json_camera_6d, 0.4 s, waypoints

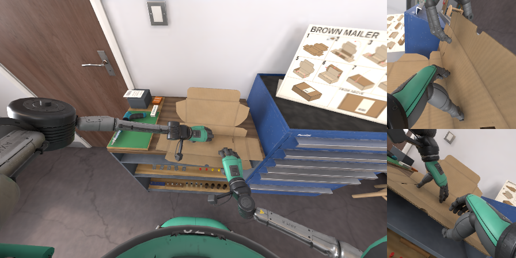R 130 143 599, -8 1 100, -5 -100 0, 49, tips 15 13 124, 21 77 125, 4 78 125, -12 78 122, -28 80 109. L 33 55 688, 3 18 98, -100 2 3, 96, tips 12 14 122, 17 -106 124, 4 -106 125, -13 -107 122, -28 -104 102. Base. Head 3 45. Camera 1350, 0 -65 -76
{"right": {"position": [0.130, 0.143, 0.599], "rotation": [-0.995, 0.047, -0.082, -0.047, -0.999, 0.004], "gripper": 0.049, "thumb": [0.015, 0.013, 0.124], "index": [0.021, 0.077, 0.125], "middle": [0.004, 0.078, 0.125], "ring": [-0.012, 0.078, 0.122], "little": [-0.028, 0.080, 0.109]}, "left": {"position": [0.033, 0.055, 0.688], "rotation": [0.010, 0.984, -0.179, -0.999, 0.015, 0.030], "gripper": 0.096, "thumb": [0.012, 0.014, 0.122], "index": [0.017, -0.106, 0.124], "middle": [0.004, -0.106, 0.125], "ring": [-0.013, -0.107, 0.122], "little": [-0.028, -0.104, 0.102]}, "base": [0.000, 0.000, 0.000], "head": [0.055, 0.791]}

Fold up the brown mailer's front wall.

{"right": {"position": [0.133, 0.112, 0.588], "rotation": [-0.994, -0.029, -0.105, 0.013, -0.988, 0.154], "gripper": 0.037, "thumb": [0.015, 0.018, 0.124], "index": [0.021, 0.077, 0.125], "middle": [0.004, 0.077, 0.125], "ring": [-0.012, 0.078, 0.122], "little": [-0.028, 0.080, 0.109]}, "left": {"position": [0.030, 0.064, 0.699], "rotation": [0.006, 0.982, -0.191, -1.000, 0.010, 0.019], "gripper": 0.090, "thumb": [0.022, 0.009, 0.124], "index": [0.026, -0.105, 0.124], "middle": [0.004, -0.106, 0.125], "ring": [-0.013, -0.107, 0.122], "little": [-0.028, -0.104, 0.102]}, "base": [0.000, 0.000, 0.000], "head": [0.054, 0.791]}
